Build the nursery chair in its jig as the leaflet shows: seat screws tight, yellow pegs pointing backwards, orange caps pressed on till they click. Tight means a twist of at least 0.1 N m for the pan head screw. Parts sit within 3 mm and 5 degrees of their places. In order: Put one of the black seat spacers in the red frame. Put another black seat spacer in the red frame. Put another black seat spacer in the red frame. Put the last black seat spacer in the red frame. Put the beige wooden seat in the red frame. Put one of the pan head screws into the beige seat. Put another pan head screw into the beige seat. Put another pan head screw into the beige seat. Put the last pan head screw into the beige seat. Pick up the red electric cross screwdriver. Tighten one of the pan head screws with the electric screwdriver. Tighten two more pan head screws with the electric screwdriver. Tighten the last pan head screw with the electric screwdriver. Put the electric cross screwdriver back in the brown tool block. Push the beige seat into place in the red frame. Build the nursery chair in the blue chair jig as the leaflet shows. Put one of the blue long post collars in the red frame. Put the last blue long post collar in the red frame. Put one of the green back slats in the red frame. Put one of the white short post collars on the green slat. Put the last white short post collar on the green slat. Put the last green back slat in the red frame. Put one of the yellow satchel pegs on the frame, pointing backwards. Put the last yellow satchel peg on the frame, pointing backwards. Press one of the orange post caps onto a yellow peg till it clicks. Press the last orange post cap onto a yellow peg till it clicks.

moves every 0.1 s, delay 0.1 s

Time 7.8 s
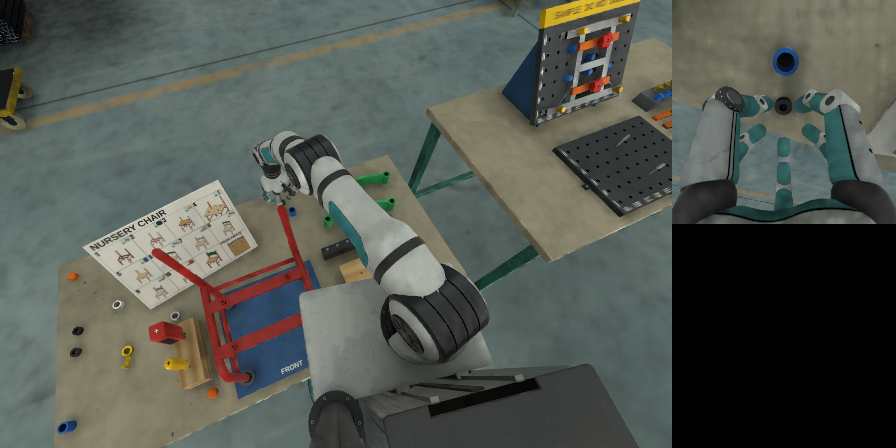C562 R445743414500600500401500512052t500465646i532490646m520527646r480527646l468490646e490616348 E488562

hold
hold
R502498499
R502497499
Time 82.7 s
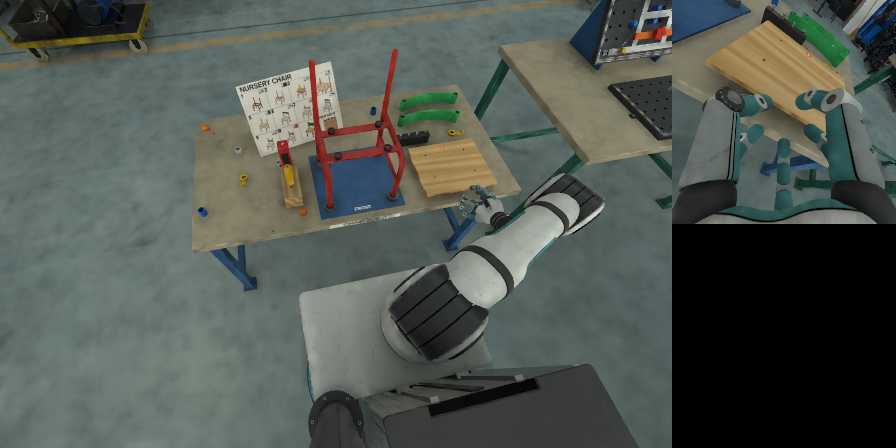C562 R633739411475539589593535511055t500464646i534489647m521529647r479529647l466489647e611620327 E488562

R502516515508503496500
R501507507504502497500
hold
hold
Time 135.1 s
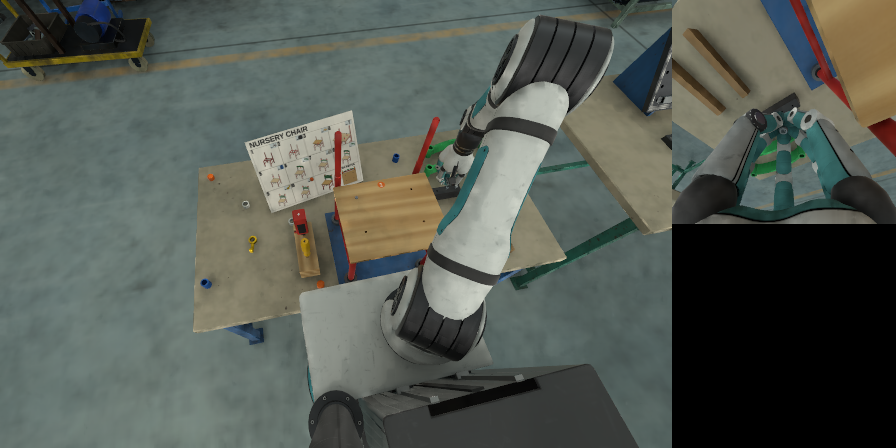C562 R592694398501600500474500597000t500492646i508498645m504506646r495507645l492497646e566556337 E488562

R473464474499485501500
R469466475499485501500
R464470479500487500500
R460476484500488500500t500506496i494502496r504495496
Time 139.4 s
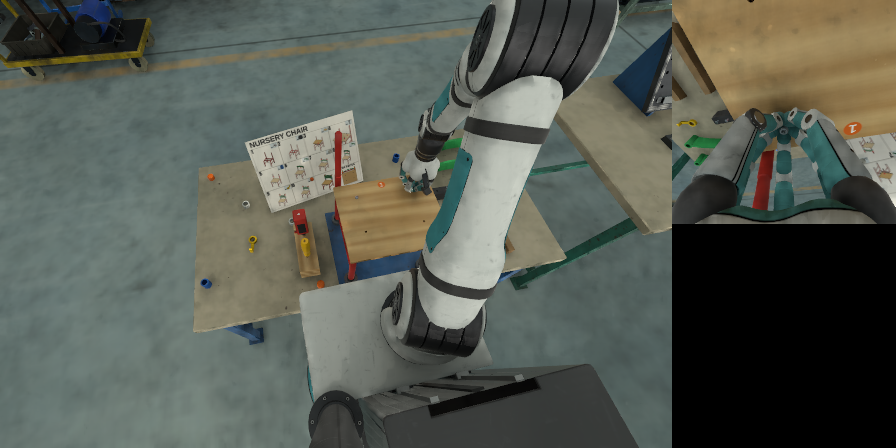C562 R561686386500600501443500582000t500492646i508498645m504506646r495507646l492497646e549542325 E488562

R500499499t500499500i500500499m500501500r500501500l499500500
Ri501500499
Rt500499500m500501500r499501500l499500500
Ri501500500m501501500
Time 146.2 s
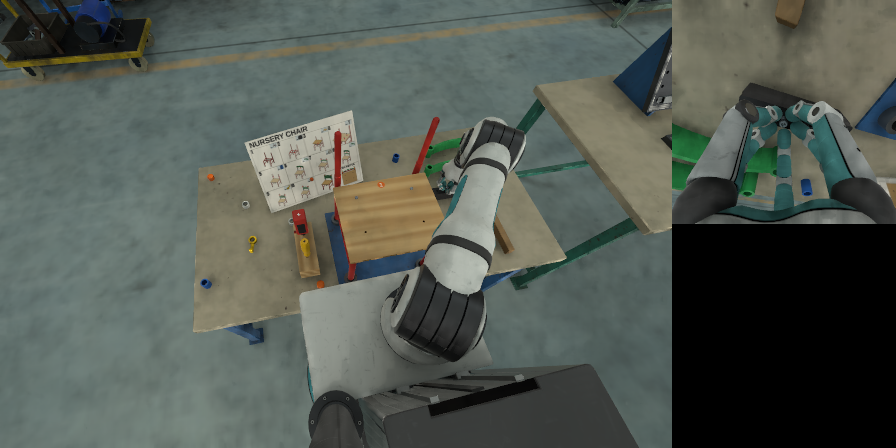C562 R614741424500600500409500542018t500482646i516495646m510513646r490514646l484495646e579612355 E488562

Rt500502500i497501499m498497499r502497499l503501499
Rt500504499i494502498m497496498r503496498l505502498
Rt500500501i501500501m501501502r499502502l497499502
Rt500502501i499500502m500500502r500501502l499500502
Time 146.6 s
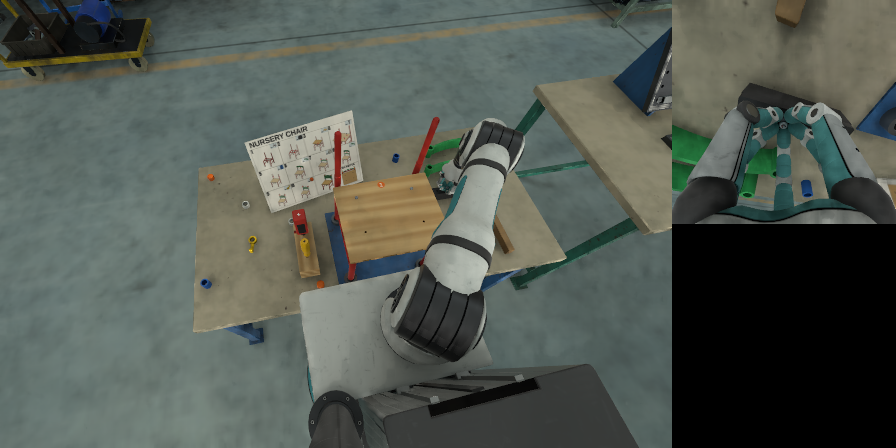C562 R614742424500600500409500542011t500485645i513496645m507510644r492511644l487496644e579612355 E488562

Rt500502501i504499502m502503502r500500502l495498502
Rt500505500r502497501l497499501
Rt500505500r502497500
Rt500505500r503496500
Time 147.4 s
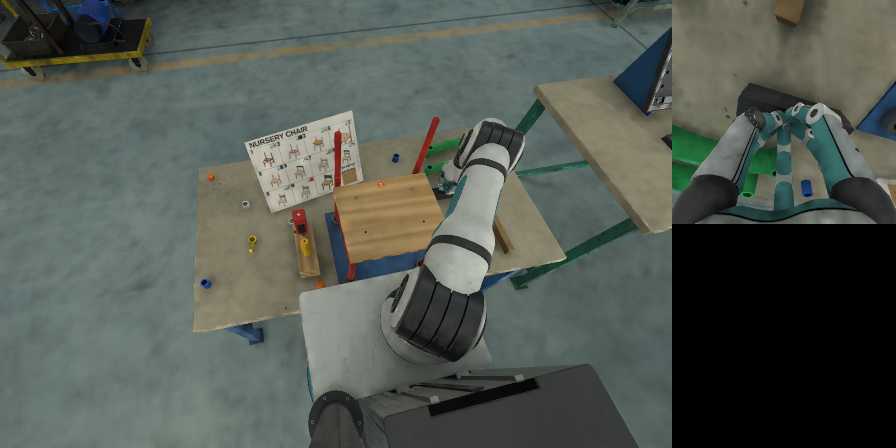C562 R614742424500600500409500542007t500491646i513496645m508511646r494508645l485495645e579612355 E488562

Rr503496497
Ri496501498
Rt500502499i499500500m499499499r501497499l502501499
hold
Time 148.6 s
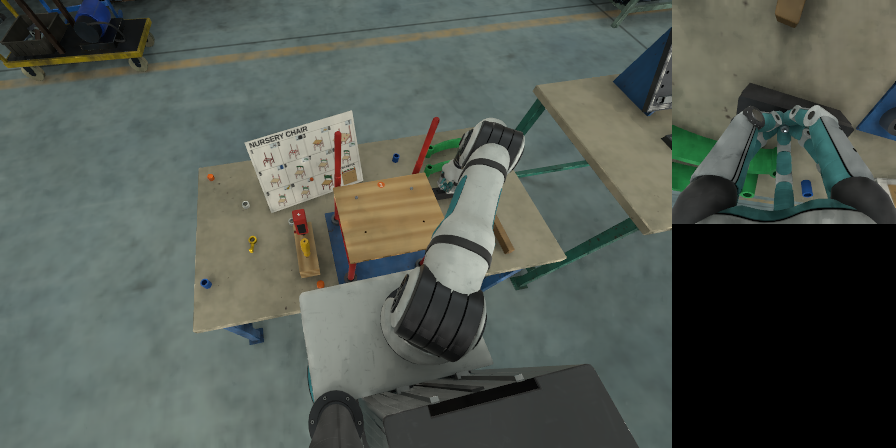C562 R614742424500600500409500542004t500490645i510496645m506509644r495507645l486495645e579612355 E488562

Rm501501500r499501500
Rt500494501i504498501m503503501r497504501l496499501
Rt500492501i506498501m504505501r496506501l494498501
Ri505498501m503504501r496506501l495498501
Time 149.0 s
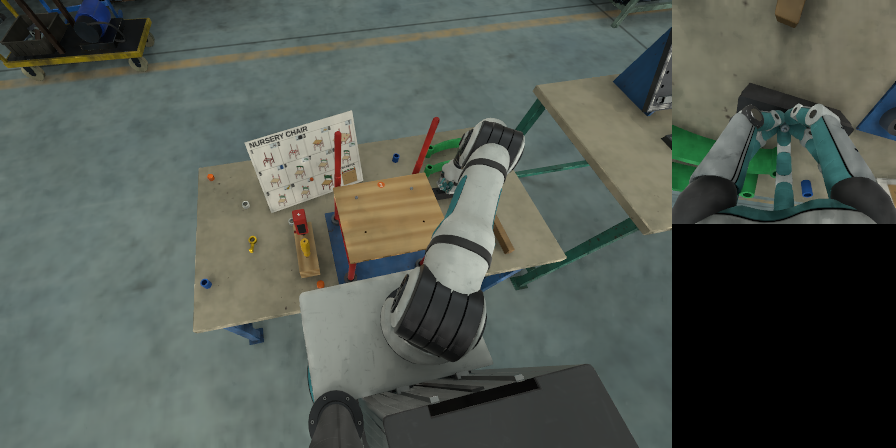C562 R614742424500600500409500542008t500488646i513496645m508511645r493509645l485495645e579612355 E488562

Rm502503501l498499501
hold
Ri501500501m501501501l502501501
R500494499t500499500
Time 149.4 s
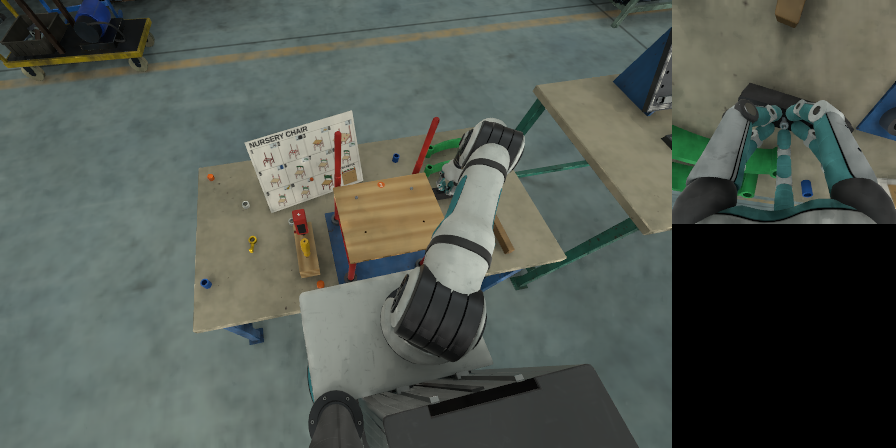C562 R614742424500600500409500542020t500482646i517494646m511514646r490515646l481494646e579612355 E488562

R500487499
R499480496t500498500i501500500m501501500r499501500l499500499
R499475492
R499472489t500498500i502499500m502502500r498502500l497499500
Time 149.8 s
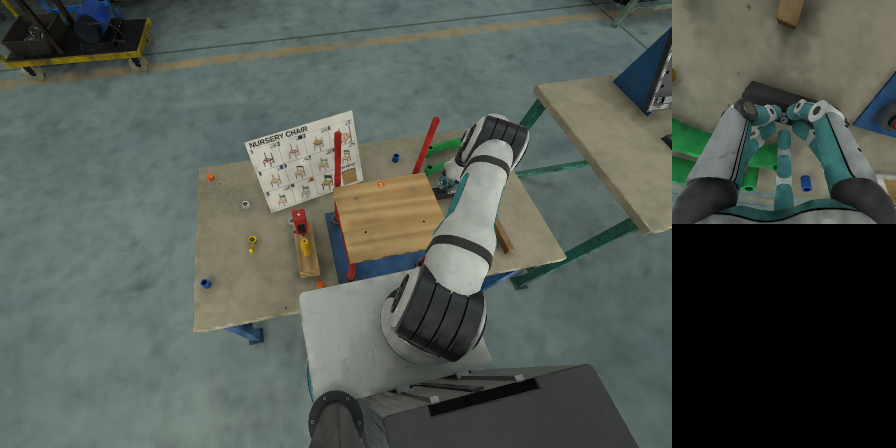C562 R614737423500600500409500542022t500481646i518494647m511515647r489515646l482494647e579607354 E488562

R499472488i502499500m501502500
R499478493t500498500i503499500m501502500r498502500l498499500
R499488504
R499499510m501501500r499502500l499499500
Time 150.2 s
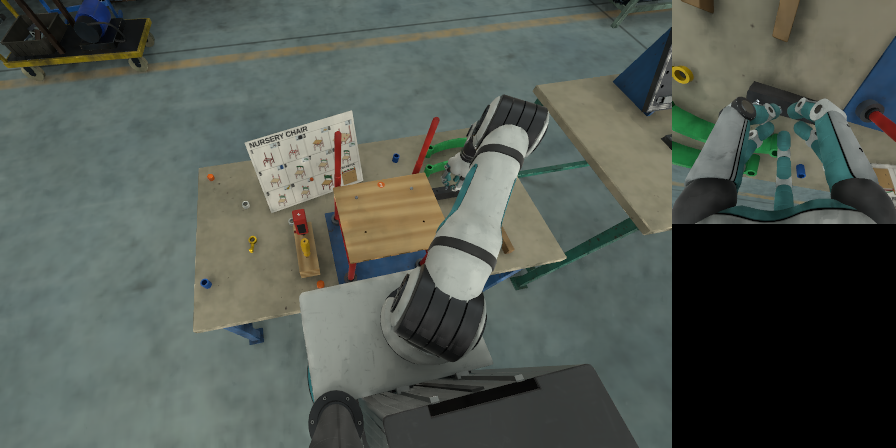C562 R614727420500600501409500542027t500479646i520493647m513517646r487517646l480494647e579595352 E488562

R500509510t500499500m501501500
R500510506l499500500
R500505502
hold
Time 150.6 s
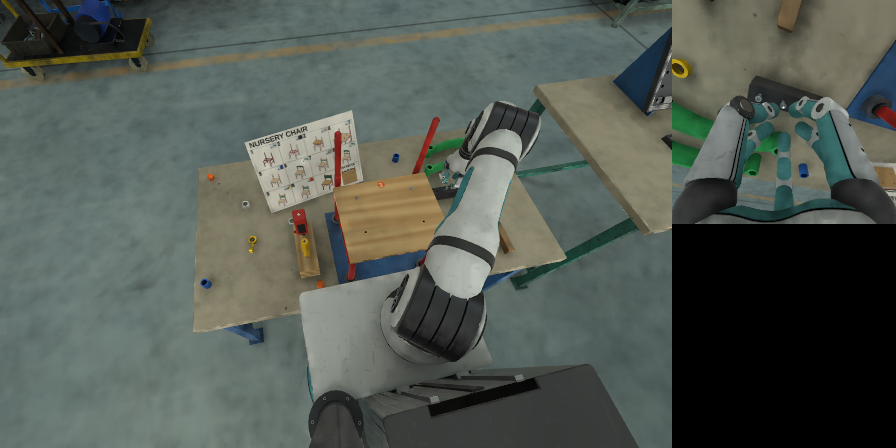C562 R614729424500600500409500542030t500477646i522493647m513518646r486519646l479493646e579601354 E488562

hold
hold
hold
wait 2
R499507499t500503500i497501500m498498500r502498500l503501500
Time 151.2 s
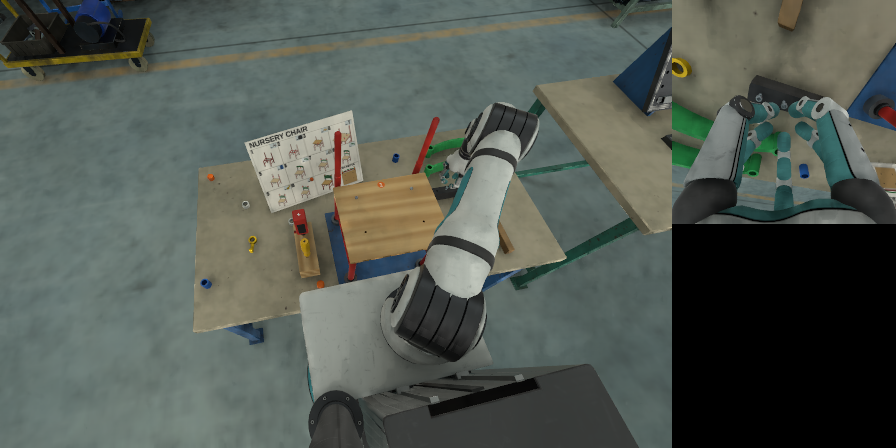C562 R614729424500600500409500542030t500477646i522493647m514518646r486519646l478493646e579601354 E488562

R499515499t500501499i498501499m499498499r501499499l502501499
R499520499t500504498i493502497m496494497r504495497l507502497
R499519500t500502500i498501500m499499500r501499500l502500500
R499516499500500500500t500502501i497501501m498498501r501498501l502501501
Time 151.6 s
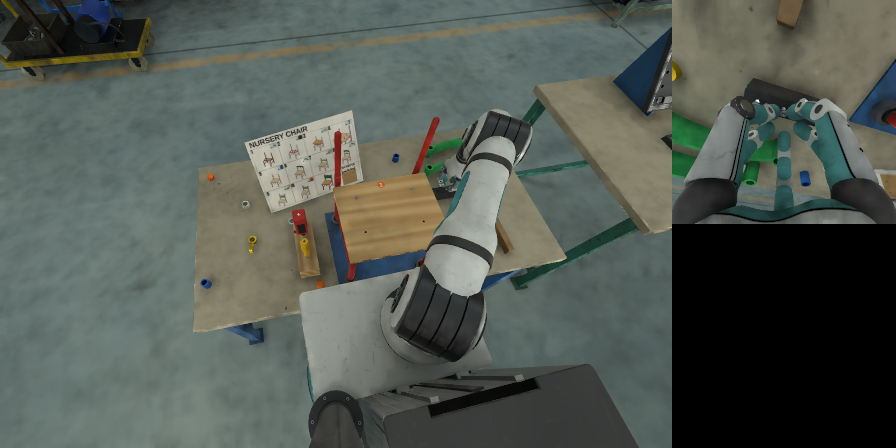C562 R614736424500600500409500542023t500480645i518494645m511515645r489516645l482494645e579606354 E488562

R499511499t500502502m499499502l501500502
R500507499t500501501i501500501m500500501r500499501l500500501
R500503500t500503499i495502498m497496498r503496498l505502498
Rt500501500i499500500m499499500r501498500l501500500
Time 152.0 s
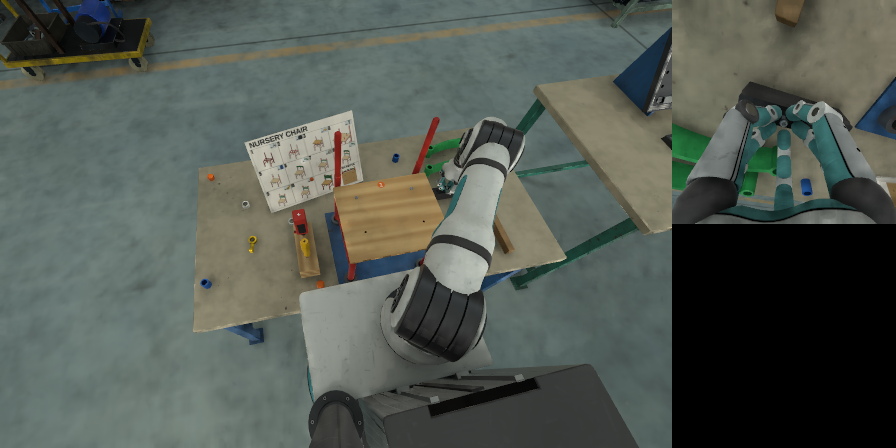C562 R614741424500600500409500542021t500482647i517495647m511515647r489515646l483494647e579612355 E488562

R499500499t500501500
Rt500501500i500500501m500500501r500501501l500500501
Rt500504500i496501500m498497500r502498500l504501500
Rt500505500i495502500m497496500r503497500l505502500
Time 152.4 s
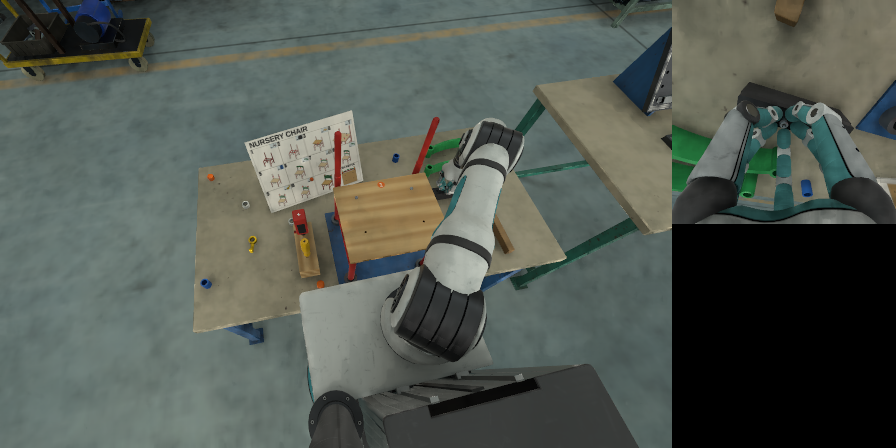C562 R614742424500600500409500542018t500483647i515495647m510513647r490514646l484495647e579613355 E488562

Rt500505500i495502500m497496500r502496500l505502500
Rt500505500i495502500m497496500r502496500l505502500
Rt500505500i494502500m497495500r503496500
Rt500501500i499500499m499499499r503496500l501500499
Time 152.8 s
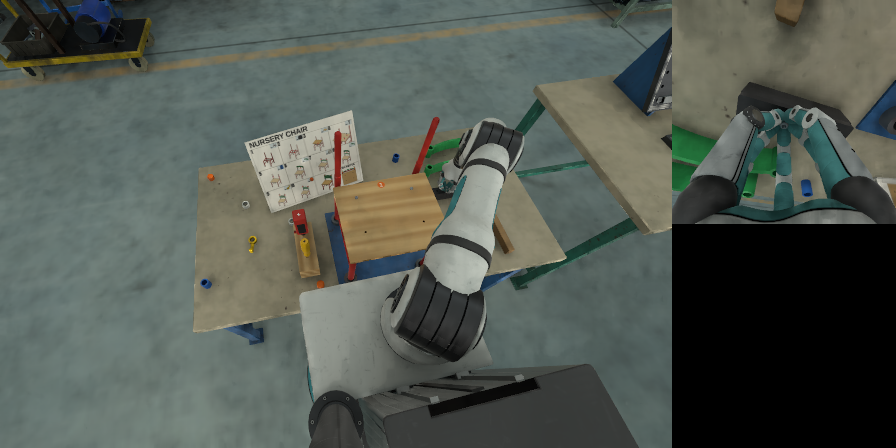C562 R614742424500600500409500542009t500488647i511497648m507510648r492511647l488496648e579613355 E488562

Rt500503497i494502496m496495496r503496497l506502496
Rt500507495i489503493m493491493r506492494l511503493
Rt500508495i488504493r505492493l512504493
Ri491503495r504494495l509503495
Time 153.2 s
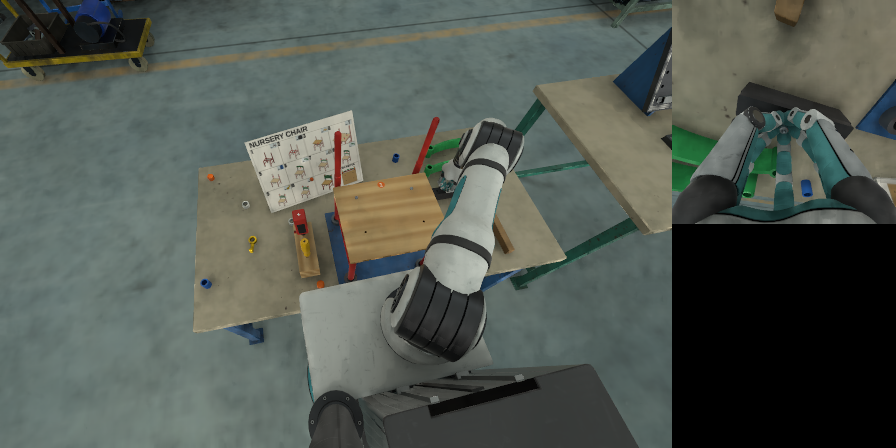C562 R614742424500600500409500542001t500491645i507498646m504507645r495507645l492497646e579613355 E488562

Rt500504498m496494496
Rr503496497
R500497499
R500491499
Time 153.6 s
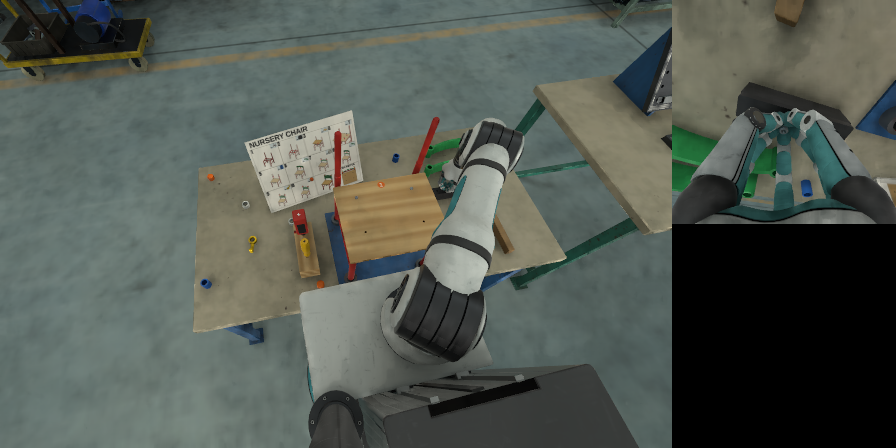C562 R614742424500600500409500542001t500492645i507498646m504507645r495507645l492497646e579613355 E488562

R499484498
R495479493
R492474487
R487467479
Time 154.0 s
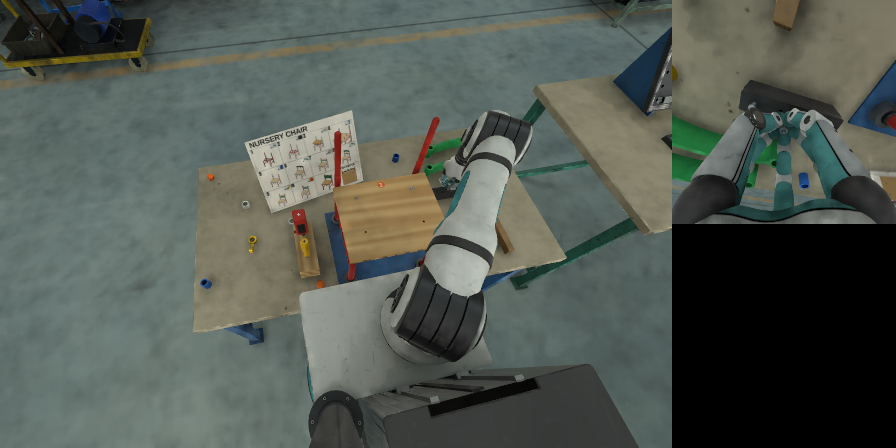C562 R613735422500600500409500542001t500492645i507498646m504507645r495507645l492497646e579606354 E488562

R483460473500499500500
R481457470500497500500
R481457470499495500500
R481457469499494501500
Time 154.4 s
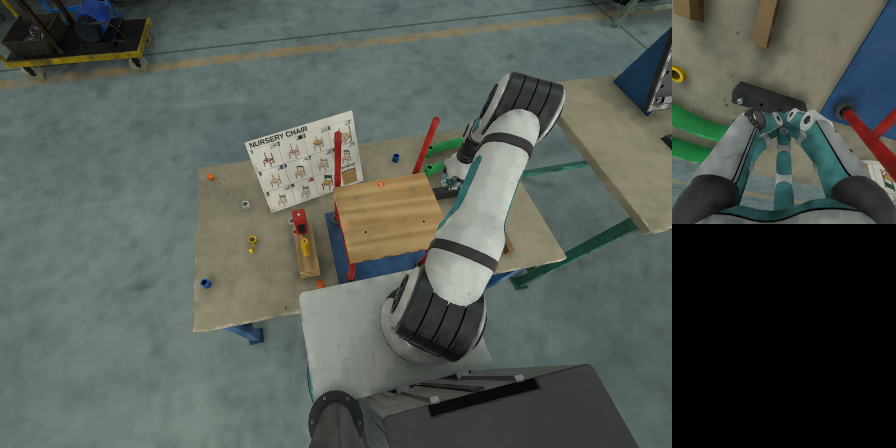C562 R606718411500600501408500539001t500492645i507498646m504507645r495507645l492497646e576583350 E488562

R480458469499493501500
R479458469499492500500
R479458470499492500500
R477460469499492501500
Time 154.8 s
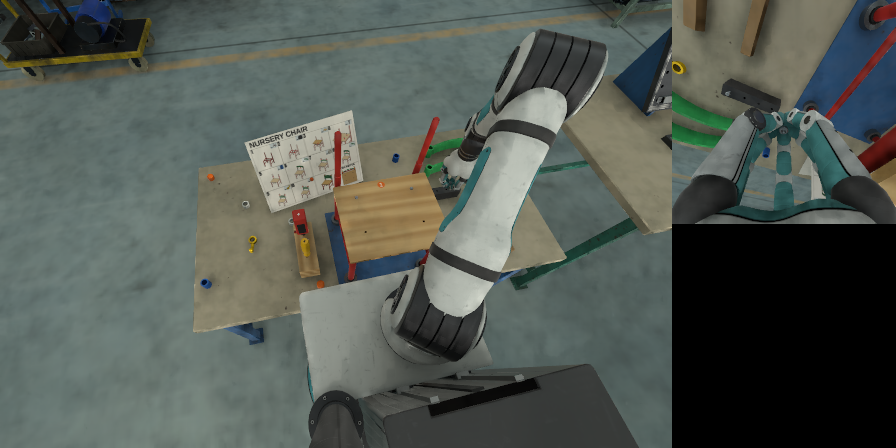C562 R597700398501600500404500529001t500492645i507498646m504507645r495507645l492497646e570562340 E488562

R476463467499492501500
R474465465499492500500r503497498
R473467464499492500500
R471469464499492501500
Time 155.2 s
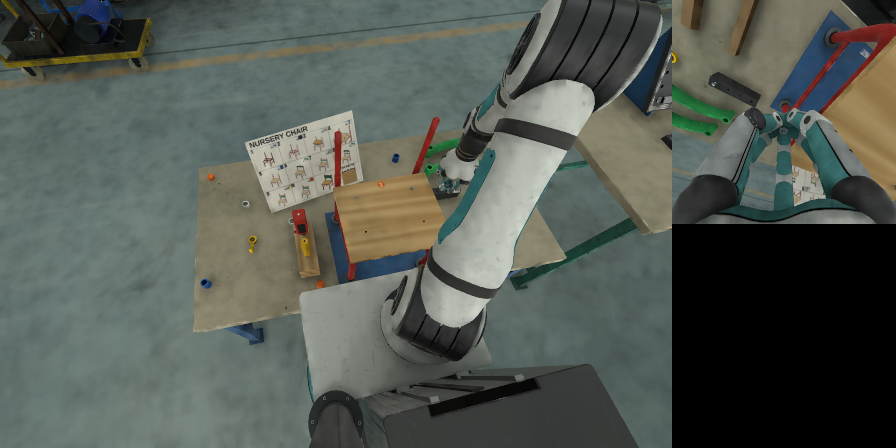C562 R587685384501600500402500518001t500492645i507498646m504507645r495508645l492498646e562545326 E488562

R471471463500493501500
R471474462500493500500
R472479461499494500500
R476491465499495501500
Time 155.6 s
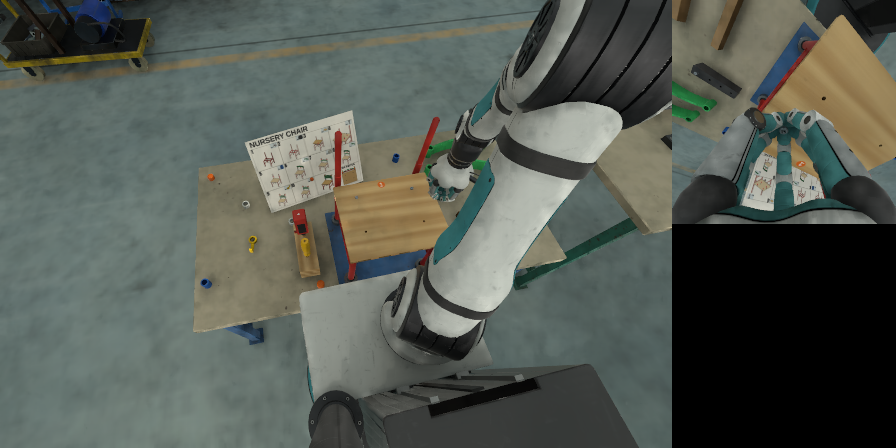C562 R574673368501600501400501507001t500492645i507498646m504507645r495508645l492498646e552533309 E488562

R481503472499496501500
R487512481499497501500
R492513488
R497509494
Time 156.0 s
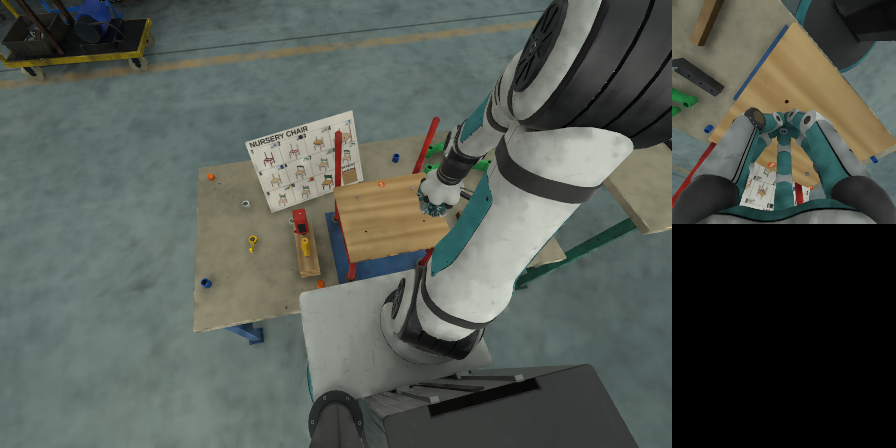C562 R567675358500600500400500502001t500492645i507498646m504507645r495508645l492498646e548530301 E488562

hold
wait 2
R500499499i492502495l509503495
hold
hold
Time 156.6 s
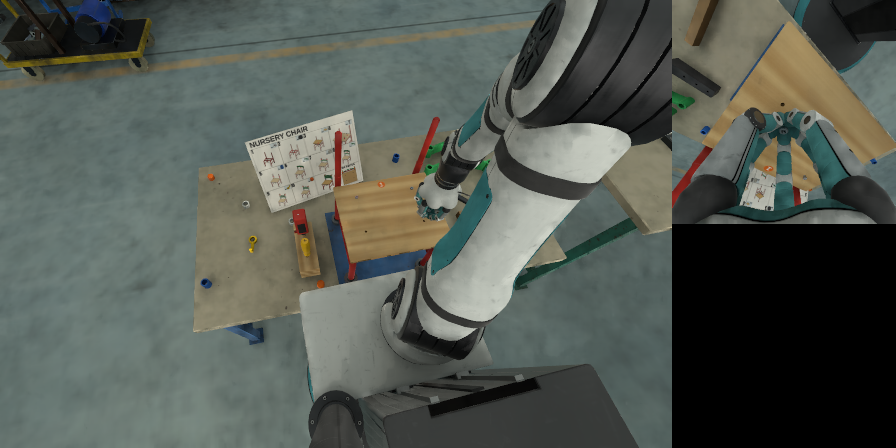C562 R566676357500600500400500502001t500492645i507498646m504507645r495508645l492498646e548530301 E488562

hold
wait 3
R502500500
hold
hold
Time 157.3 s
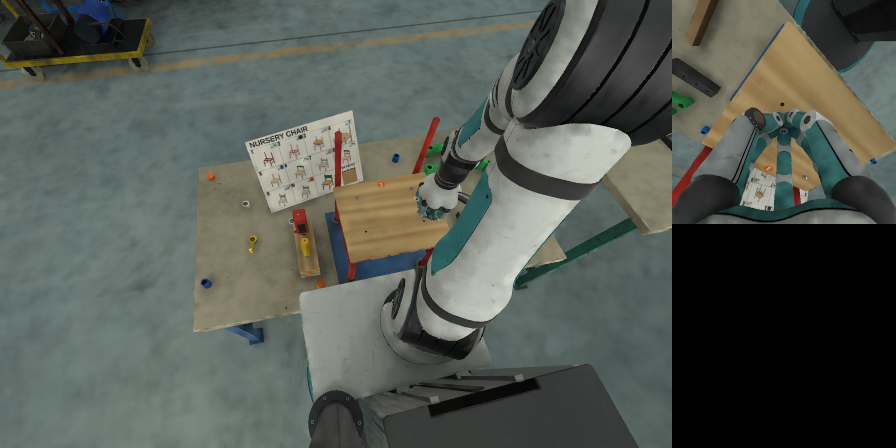C562 R566676357500600500400500502001t500492645i507498646m504507645r495508645l492498646e548530302 E488562

R500500499
hold
R500501499
R501507499500499499500
R502513499i493503495r502497498l509503494
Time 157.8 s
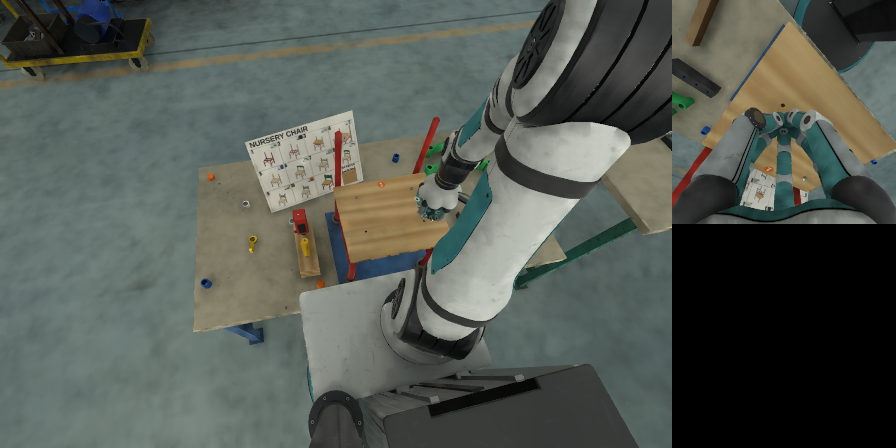C562 R567677357500600500400500502001t500492645i507498646m504507645r495508645l492498646e548530302 E488562

R501516500
R501515500501500500500
R500512499
R500508499
